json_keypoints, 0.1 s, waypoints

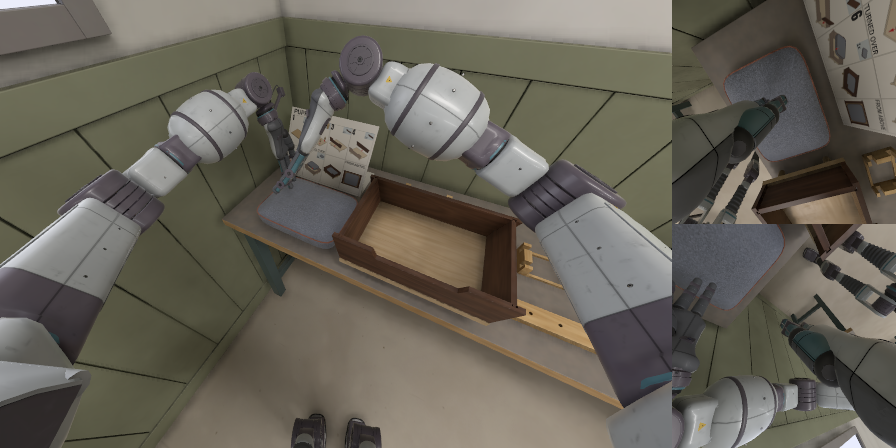R 620 214 1257, 5 100 -7, -51 -4 -86, 35, tips 72 128 92, 37 177 120, 6 190 126. L 774 154 1077, -24 -87 -42, 0 -44 90, 35, tips 72 -128 92, 37 -177 119, 6 -189 126. Base. Head 5 50. Camera 130 7 1525, 64 5 -77, 9 -100 0
{"right": {"points": [614.1, 94.8, 1266.2, 634.1, 215.4, 1281.0, 605.9, 213.3, 1233.6], "thumb": [72.3, 127.8, 91.6], "index": [37.1, 177.1, 119.5], "middle": [6.4, 189.7, 125.7]}, "left": {"points": [803.2, 259.3, 1127.6, 774.4, 142.5, 1101.4, 774.6, 166.5, 1052.0], "thumb": [72.0, -127.9, 91.8], "index": [37.3, -177.0, 119.3], "middle": [6.2, -189.4, 126.0]}, "base": [0.0, 0.0, 0.000], "head": [0.086, 0.872]}

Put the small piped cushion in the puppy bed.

{"right": {"points": [635.0, 77.8, 1232.7, 658.1, 198.5, 1223.8, 633.2, 186.8, 1175.3], "index": [37.1, 176.3, 120.1], "middle": [6.3, 189.3, 126.0]}, "left": {"points": [813.7, 292.4, 1126.8, 779.5, 179.6, 1091.2, 784.0, 206.7, 1043.6], "thumb": [72.3, -128.4, 91.9], "middle": [6.6, -189.2, 126.0]}, "base": [-0.1, -0.4, 0.000], "head": [0.101, 0.870]}
